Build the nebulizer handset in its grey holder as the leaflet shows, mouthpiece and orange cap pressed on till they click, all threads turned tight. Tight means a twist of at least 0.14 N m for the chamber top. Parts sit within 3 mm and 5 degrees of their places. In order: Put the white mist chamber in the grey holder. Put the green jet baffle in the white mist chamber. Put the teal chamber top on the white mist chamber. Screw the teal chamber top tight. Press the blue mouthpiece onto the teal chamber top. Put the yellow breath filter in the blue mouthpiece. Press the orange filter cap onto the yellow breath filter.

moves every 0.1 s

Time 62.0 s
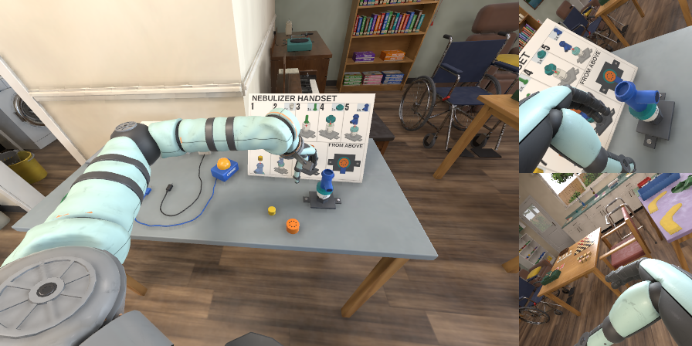C543 R621531253522523595592528472080t513490603i518589604m503590605e606537150 L519597352503600500433502426058t513496604i518425605m503425605e427554332 E530536

L460523489500502502500
L461525489500502502500
L466527490
L472528493500501501500
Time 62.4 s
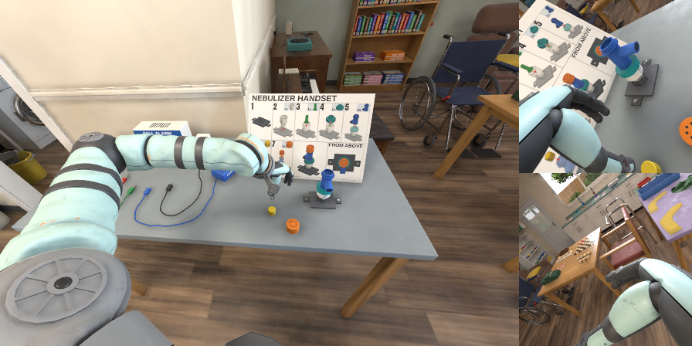C543 R621531253522523595592528472080t513490603i518589604m503590605e606537150 L502608347501600500432501427058t513496604i518425605m503425605e411556326 E530536

L482525495
L491519497
L497510499
hold
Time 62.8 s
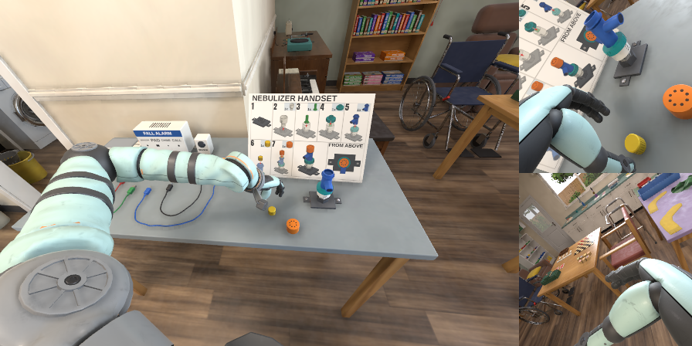C543 R621531253522523595592527472080t513490603i518589604m503590605e606537150 L497617346500600500431500428058t513496604i518425605m503425605e408559324 E530536

hold
hold
hold
L499507499t500496500i500502500m500503500
L499516499t500491500i500508500m500508500
